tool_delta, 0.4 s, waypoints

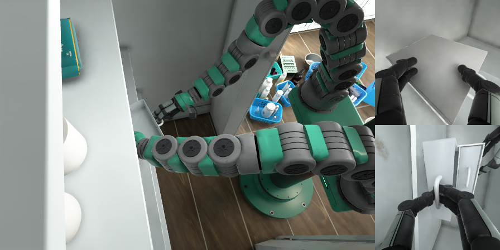R -91 780 404, -83 31 -46, -27 -95 -16, 0, tips 0 -5 143, 12 0 143, -12 1 143. L -240 669 269, -88 37 31, 37 10 92, 80, tips 0 49 145, 12 -48 147, -12 -48 147. Camera 875, 2 90 44, 100 -3 0

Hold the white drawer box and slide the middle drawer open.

R500495478500501500501t500521487i500488494m500487493 L496499502501499502499t500501500i500500500m500501500
